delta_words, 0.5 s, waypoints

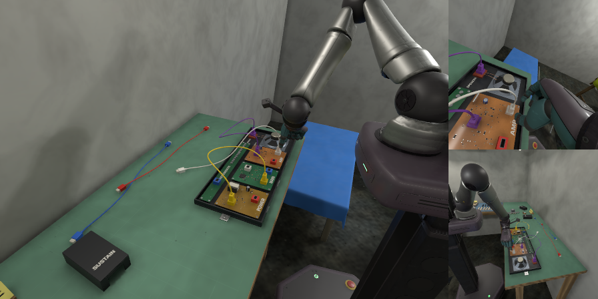R 241 482 835, -13 97 19, 55 -9 83, 16, tips 15 25 124, 15 69 125, 7 43 74, -10 41 65, -22 39 59. Base. Camera 557, 2 53 85, 100 -4 0

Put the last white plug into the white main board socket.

R left 38 up 129 near 56 tipnear 1 cw 3 close 1t500500500i500500500m500500500r500500500l500500500 B500500500
